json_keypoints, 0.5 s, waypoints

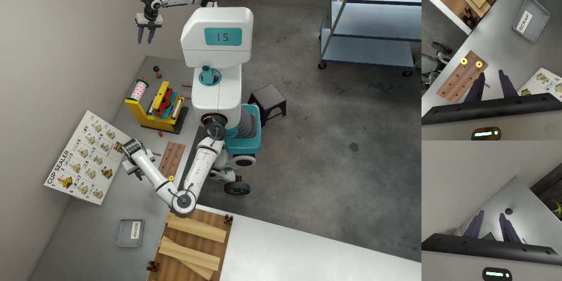R 480 -374 309, 49 1 -87, -76 -48 -43, 46. L 392 362 144, 13 9 -99, 77 61 16, 41. Base. Camera -50 710 1209, 11 -45 -89, -99 -6 -9
{"right": {"points": [421.6, -375.4, 414.1, 505.6, -358.5, 323.8, 455.1, -390.0, 295.1]}, "left": {"points": [375.9, 351.1, 262.4, 415.2, 380.9, 148.8, 368.0, 343.4, 139.1]}, "base": [0.0, 0.0, 0.000]}

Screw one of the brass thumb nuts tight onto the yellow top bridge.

{"right": {"points": [423.0, -381.5, 415.2, 508.3, -365.8, 325.9, 458.7, -398.4, 297.2]}, "left": {"points": [357.6, 353.1, 177.9, 371.7, 382.0, 57.9, 342.6, 325.0, 57.9]}}
